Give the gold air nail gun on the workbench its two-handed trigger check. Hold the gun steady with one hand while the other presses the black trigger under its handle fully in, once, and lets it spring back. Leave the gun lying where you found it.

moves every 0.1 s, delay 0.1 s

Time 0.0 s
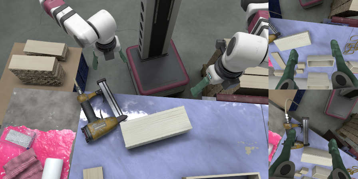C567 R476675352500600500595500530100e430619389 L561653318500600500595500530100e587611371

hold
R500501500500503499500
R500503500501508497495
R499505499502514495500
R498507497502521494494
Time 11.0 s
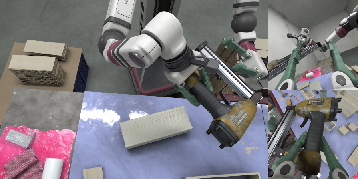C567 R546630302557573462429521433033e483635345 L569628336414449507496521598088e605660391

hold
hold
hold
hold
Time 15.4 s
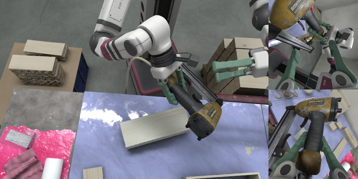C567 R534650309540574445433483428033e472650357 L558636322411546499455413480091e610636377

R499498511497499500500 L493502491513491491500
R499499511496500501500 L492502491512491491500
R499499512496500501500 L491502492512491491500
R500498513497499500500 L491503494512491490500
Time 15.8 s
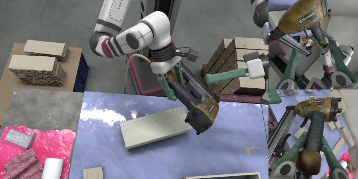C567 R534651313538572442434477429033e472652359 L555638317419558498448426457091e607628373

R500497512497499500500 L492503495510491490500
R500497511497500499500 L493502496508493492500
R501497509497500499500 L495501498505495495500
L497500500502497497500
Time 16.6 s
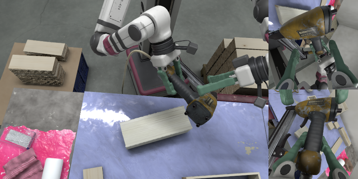C567 R534652317537571440435473429033e471654360 L551640315427568498446440441091e602622371

hold
hold
hold
hold
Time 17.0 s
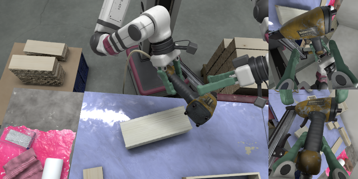C567 R534652317536571440435473429033e472654360 L551640315427568498446440441091e602622371

hold
hold
hold
L495503502
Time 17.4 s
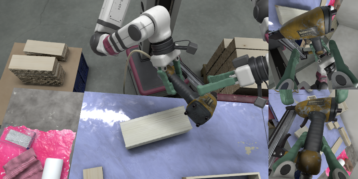C567 R534652317537571440435473429033e472654360 L551640315427568498446440441091e603622371

L490509501
L484515501500500499500
L480518501
L481516502
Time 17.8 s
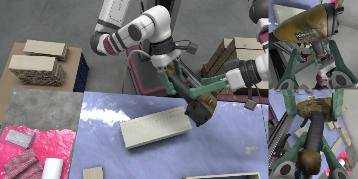C567 R534652317536571440435473429033e472654360 L545646314427569498445441441091e598623372

L485512502499500500500
L489509502
L492506502499500500479
L495502501
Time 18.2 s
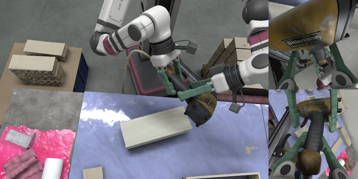C567 R534652317536571440435473429033e471654360 L540651314427569498445440442091e595625372

L498499500500500500463
L499497500
L499497500
hold
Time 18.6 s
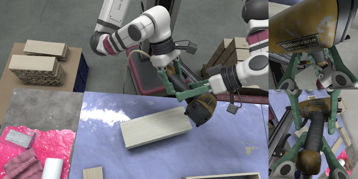C567 R533652317536571439435473429033e471654360 L539651314427569498445441441075e594623372

L499497501
L499497501499500500471
hold
hold
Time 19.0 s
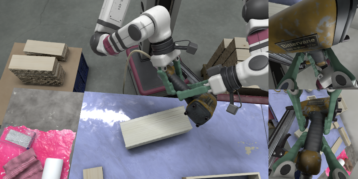C567 R534652317536571439435473429033e472654360 L538651313428569498445441441054e594623371

hold
L500498501500500500500
hold
hold
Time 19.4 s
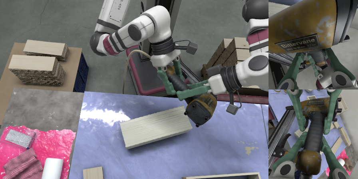C567 R534652317536571439434473429033e471654360 L538651313428569498445441441054e594622371

hold
L500498502499500500540
hold
hold
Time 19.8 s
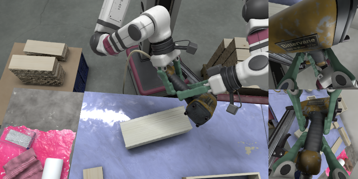C567 R534652317536570439434473430033e471654360 L538651313428569498445441441053e594623371

hold
hold
L500498501
hold
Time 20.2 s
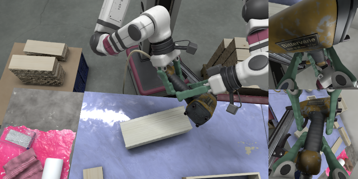C567 R533652317536571439435473429033e471654360 L538651313428569498445441442077e594623371

hold
hold
hold
L503497503
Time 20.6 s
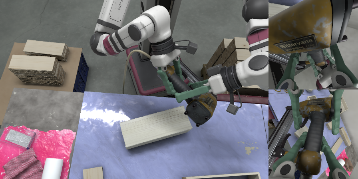C567 R534652317536571440435473429033e471654360 L538650313428569498445440442094e594622371

L508494503
L514489503
L519483504500500500503
L523480504500500500505
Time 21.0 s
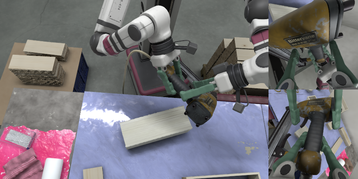C567 R534652317537571440435473429033e471654360 L544646314428569498445440442094e598623371

L525478504
R498498503500500499500 L522480503500500500507
R493503504502499500500 L515484502
R485509506505498501500 L508490502
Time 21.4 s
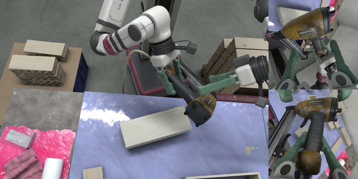C567 R533653317536573441436474428033e470654361 L554638314428569498445440441100e603620371

R476515508509497501500
R468520511512496502500
R462523513514496502500 L499499502
R459521515515497500500
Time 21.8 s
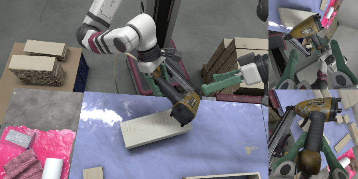C567 R519663321536584459442485420033e455649367 L554637314428569498445441442100e604619371

R456518516516500498500
R454514515516502496500
R453510512515504495500
R452506506512508494500
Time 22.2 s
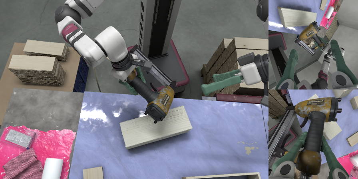C567 R499672326539590481442508419033e439638379 L554637314428569498445441442100e604619371

R451504500509511493500
R451504496506512494500
R452505492502512495500
R453508490499512497500
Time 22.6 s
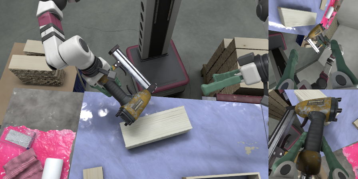C567 R476675323543588482430521431033e431628389 L554637314428569498445441442100e604620371

R453512489498512499500
R456517491498511500500
R460524494497510500500
R468531497497508501500
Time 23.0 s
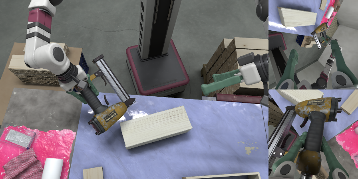C567 R456685318538588473419518444033e430629393 L554637314428569498445441441100e604620371

R478538501499506501500
R490539503
R502537504500501499500
R509530504501500498500
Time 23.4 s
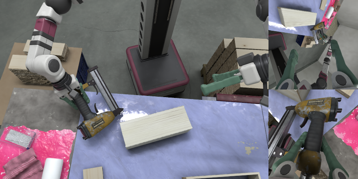C567 R448701319534589471416516449033e433639393 L554637314428569498445441442100e604620371

R510522504
R507515503
R503515503
R502515501
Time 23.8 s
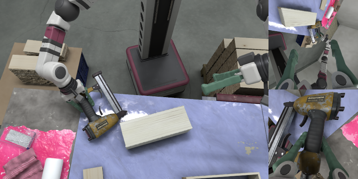C567 R451713320537589472416518448033e438649392 L554637315428569498445441442100e604619371

R501514500
R501512500
R501510500
R500507500 L501499502
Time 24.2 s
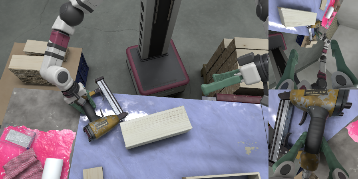C567 R452718320537589472416518448033e441652391 L554637315428569498445440442100e604619371

R500507501
hold
hold
hold
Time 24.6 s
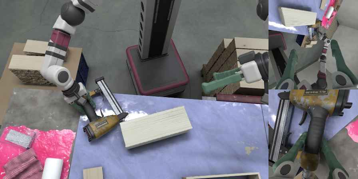C567 R452719320536589471416518448033e442652391 L554637315428569498445440442100e604620371

hold
hold
L498501496
hold
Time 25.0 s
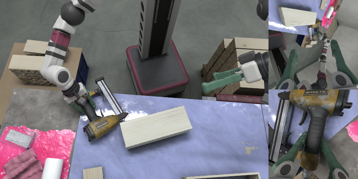C567 R452719320536589471416518448033e442652391 L554637315428569497445440442100e604619371

hold
hold
hold
hold
